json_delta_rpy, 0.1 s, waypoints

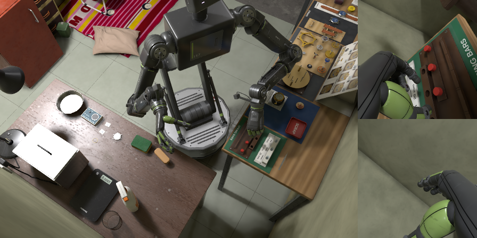R 492 -300 1215, 84 54 -7, 54 -84 6, 96, tips 15 -12 123, 21 106 124, 4 106 125, -13 107 122, -28 104 102. L 475 101 857, 25 20 -95, -72 69 -4, 26, tips 15 -16 124, 15 -72 125, 6 -44 74, -10 -40 66, -22 -39 60. Base. Camera 946 -460 2338, -42 15 -90, 40 92 -3

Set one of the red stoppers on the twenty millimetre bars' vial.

{"right": {"position": {"x": 0.1, "y": -0.1, "z": 0.0}}, "left": {"position": {"x": -7.0, "y": -5.9, "z": -6.4}, "rotation": {"roll": 5.9, "pitch": -2.5, "yaw": -1.8}, "grip": 0.17, "thumb": {"thumb_x": 0.0, "thumb_y": -9.0, "thumb_z": 0.0}, "index": {"index_x": 0.0, "index_y": 3.6, "index_z": 0.0}, "middle": {"middle_x": -0.1, "middle_y": -0.1, "middle_z": -0.3}, "ring": {"ring_x": -0.1, "ring_y": 0.0, "ring_z": -0.4}, "little": {"little_x": 0.2, "little_y": 0.0, "little_z": 0.1}}, "base": {"forward": -0.1, "left": 0.1, "turn_left": 0.0}}
